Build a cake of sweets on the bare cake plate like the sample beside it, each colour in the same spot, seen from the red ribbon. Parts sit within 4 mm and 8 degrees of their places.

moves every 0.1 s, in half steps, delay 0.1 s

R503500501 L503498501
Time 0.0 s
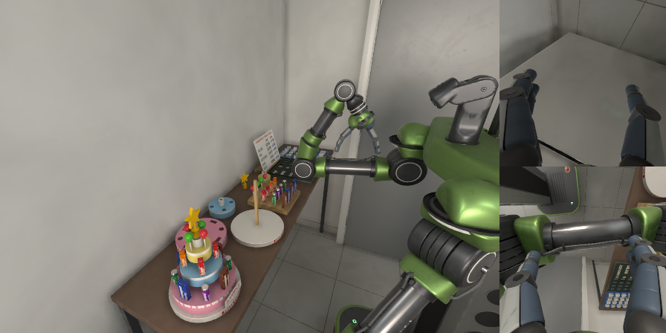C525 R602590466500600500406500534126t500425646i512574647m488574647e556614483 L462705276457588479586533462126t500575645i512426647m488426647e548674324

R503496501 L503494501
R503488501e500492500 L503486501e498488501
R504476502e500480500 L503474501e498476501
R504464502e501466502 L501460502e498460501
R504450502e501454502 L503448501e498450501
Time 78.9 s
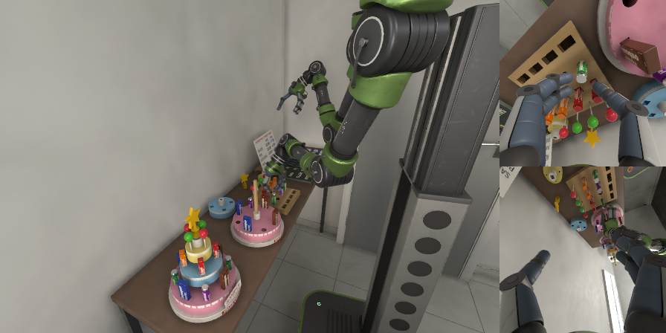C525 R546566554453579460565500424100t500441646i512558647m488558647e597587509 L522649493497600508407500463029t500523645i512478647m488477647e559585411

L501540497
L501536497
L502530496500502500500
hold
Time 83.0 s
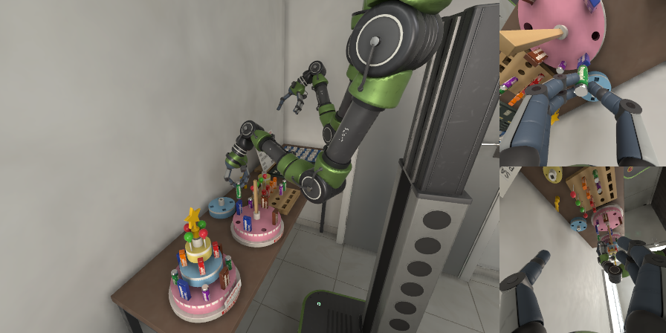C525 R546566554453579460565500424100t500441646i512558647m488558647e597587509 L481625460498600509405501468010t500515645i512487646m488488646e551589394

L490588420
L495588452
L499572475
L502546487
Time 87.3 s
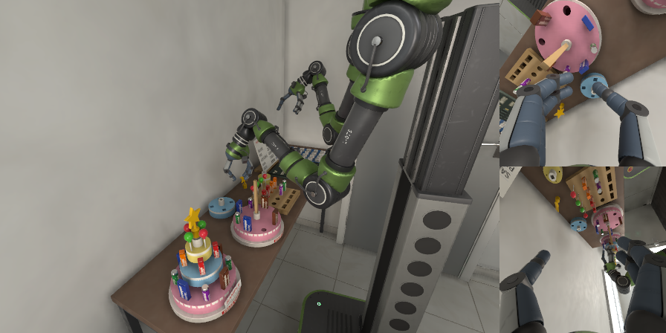C525 R546566555453579460565500424100t500441646i512558647m488558647e597587509 L487610459499599512404502471028t500523645i512478647m488478646e552589395

L592496608516506504500
L595498613517506506500
L598498614519506505500
L598500614516506504500
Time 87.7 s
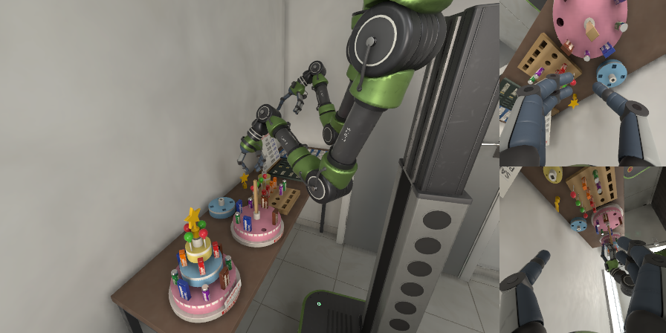C525 R546566555453579460565500424100t500441646i512558647m488558647e597587509 L501609477497598520403502475028t500523645i512478647m488478646e555589400

L598498614516506504500
L596498615516506504500
L598498614519506505500
L595498613519506505500
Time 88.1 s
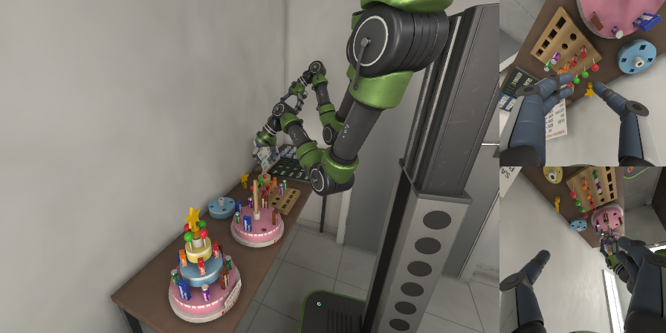C525 R546566555453579460565500424100t500441646i512558647m488558647e597587509 L516609495495596528403501478028t500523645i512478647m488478646e559586407

L595498609516506504500
L590500605516506504500
L579508590514506503500
L566522575511506503500
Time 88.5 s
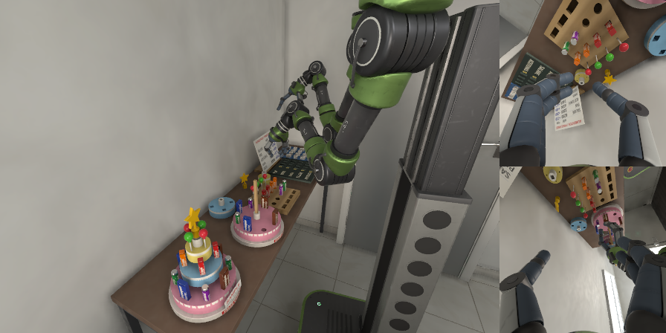C525 R546566555453579460565500424100t500441646i512558647m488558647e597587509 L530609513493593536402500481028t500523645i512478647m488478646e563583415

L550556556508504502500
L537588543508502502500
L524620525
L515636514
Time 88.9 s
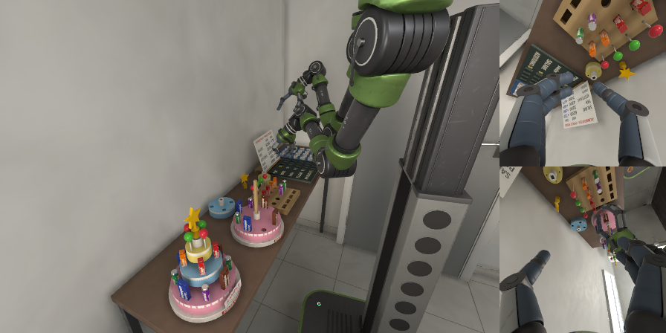C525 R546566555453579460565500424100t500441646i512558647m488558647e597587509 L538618523493591541402500482028t500523645i512478647m488478646e565582418

L510638506
L504630500
L503606498
L502578496
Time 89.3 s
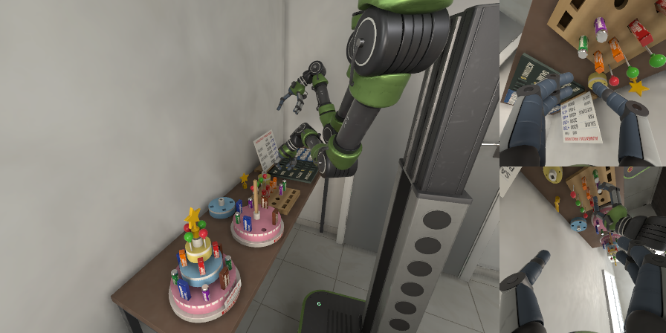C525 R546566555453579460565500424100t500441646i512558647m488558647e597587509 L539642525492591541402500483028t500523645i512478647m488478646e566581418

L502546496
hold
L501508497
hold
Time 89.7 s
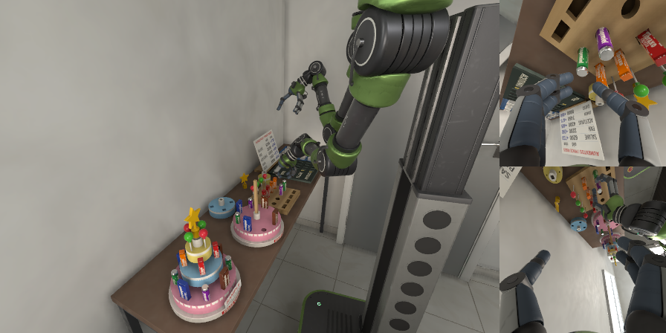C525 R546566555453579460565500424100t500441646i512558647m488558647e597587509 L539648524493591542402500483028t500523645i512478647m488478646e566581419

hold
hold
L501512497500502500500
L501526497
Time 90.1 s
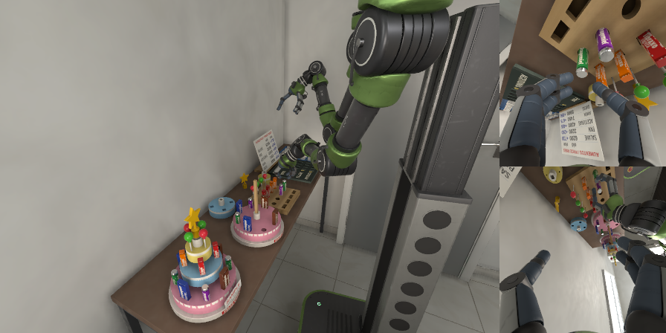C525 R546566555453579460565500424100t500441646i512558647m488558647e597587509 L539648525493591542402500483028t500523645i512478647m488478646e566581419

L501538497
L501540497
L501536497
L501530495
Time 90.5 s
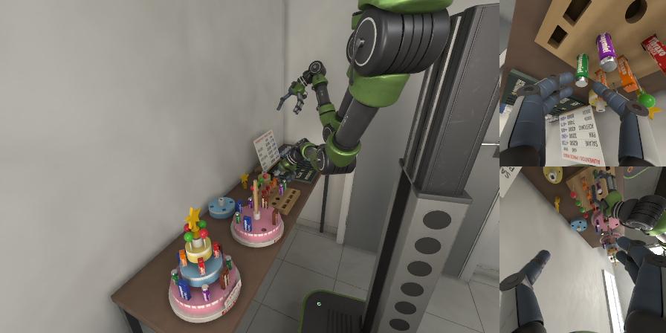C525 R546566555453579460565500424100t500441646i512558647m488558647e597587509 L539654525493591542401500483028t500523645i512478647m488478646e565580421

L502518496
hold
hold
hold
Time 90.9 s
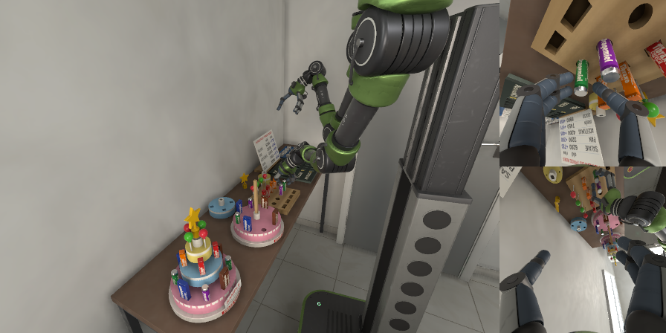C525 R546566555453579460565500424100t500441646i512558647m488558647e597587509 L539657524493591542401500483028t500523645i512478647m488478646e565579422

hold
Lt500496500i500505500m500504500
hold
Li500505500m500504500
Lt500496500i500505500m500504500
Li500505500m500504500
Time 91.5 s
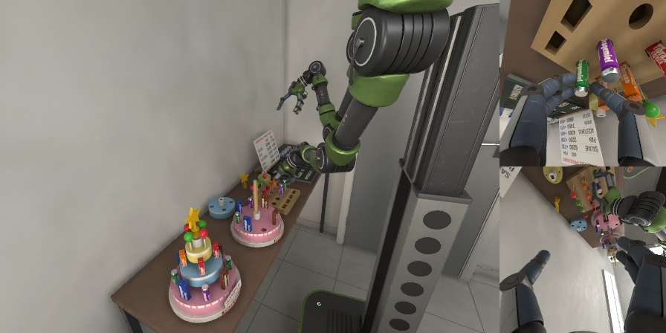C525 R546566555453579460565500424100t500441646i512558647m488558647e597587509 L539657524493591542401500483018t500518645i512484647m488482646e565579422

Lt500496500i500505500m500504500
Lt500496500i500505500m500504500
Lt500501501i500501500m500504501
Lt500502500i500500499m500504500
Lt500498499i500503499m500501499
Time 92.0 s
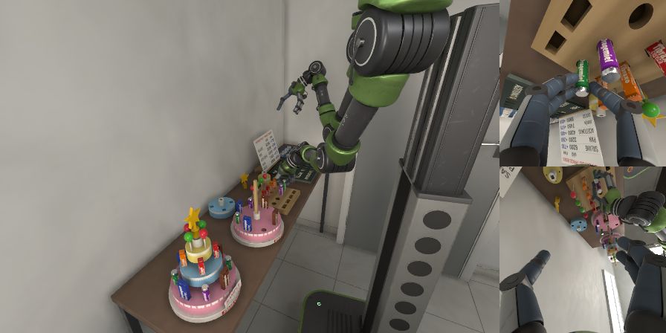C525 R546566555453579460565500424100t500441646i512558647m488558647e597587509 L539657524493591542401500483014t500517646i512486647m488486647e565579422

Lt500493497i500505498m500502498
Lt500491497i500507498m500502498
L501488497m500503499
L501472497m500504499
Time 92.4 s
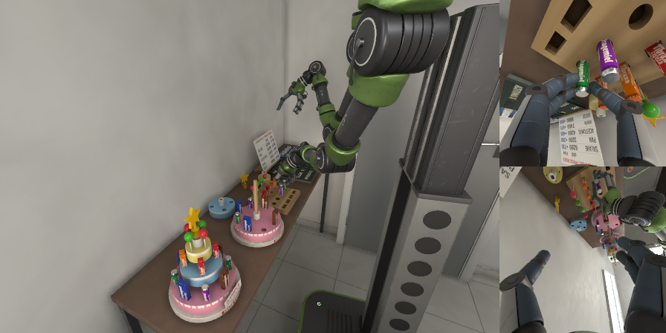C525 R546566555453579460565500424100t500441646i512558647m488558647e597587509 L539657524493591542401500483012t500515645i512487647m488486646e565579422

L501452497
L500436496
L495418491
L488400479500498500500i500507497m500505498
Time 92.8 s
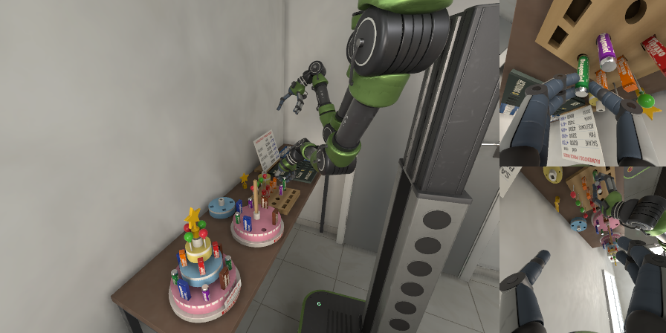C525 R546566555453579460565500424100t500441646i512558647m488558647e597587509 L539650524493591542401500483012t500515645i512487647m488486646e566581419

L474392460i500508497
L457402435500496500500t500493498
L442426411500494500500t500492497i500509497m500506498
L430456390500492500500
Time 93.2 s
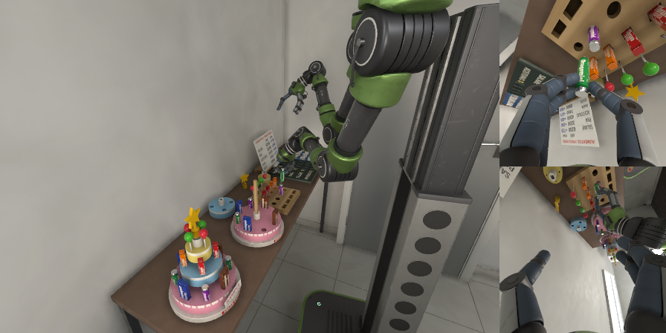C525 R546566555453579460565500424100t500441646i512558647m488558647e597587509 L534634518492591542402500482011t500515645i512487647m488487646e564585410

L428478375500490500500
L431492364501490502500
L448496357501490502500
L462498350500490500500
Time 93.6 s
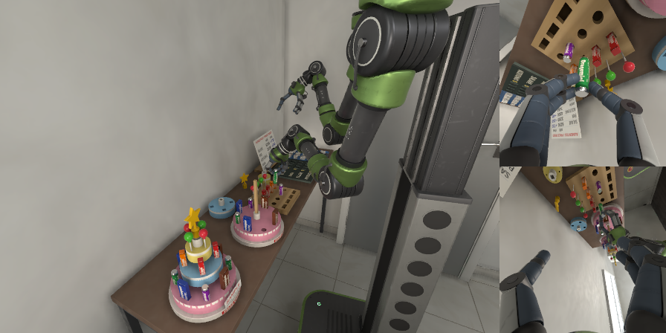C525 R546566554453579460565500424100t500441646i512558647m488558647e597587509 L522631497490590542403500477011t500515645i512487647m488487646e564591393

L479502347500490500500
L492508346498490501500
L501522357498492501500
L505538379498492501500
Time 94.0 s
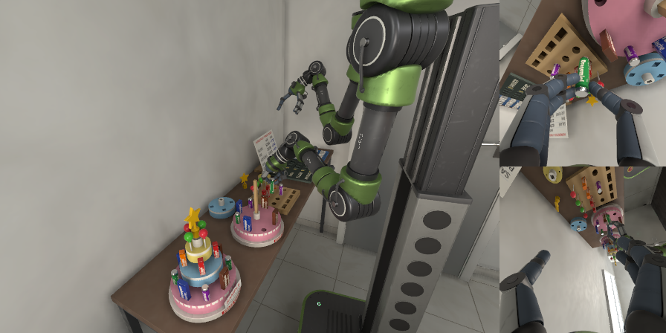C525 R546566554453579460565500424100t500441646i512558647m488558647e597587509 L520631476488590541404500472011t500515645i512487647m488487646e568594373

L504552409
L502556445
L502548471
hold
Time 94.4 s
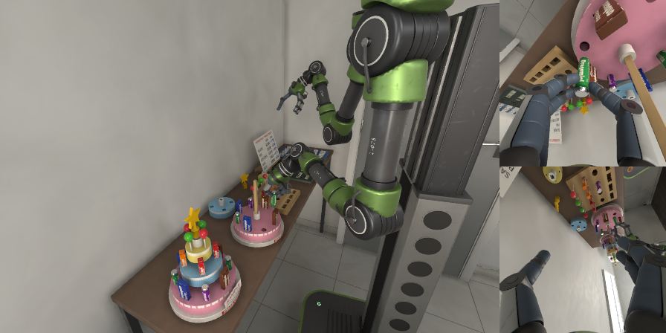C525 R546566554453579460565500424100t500441646i512558647m488558647e597587509 L520640462487591540405500470011t500515645i512487647m488487646e571593363

hold
hold
hold
hold
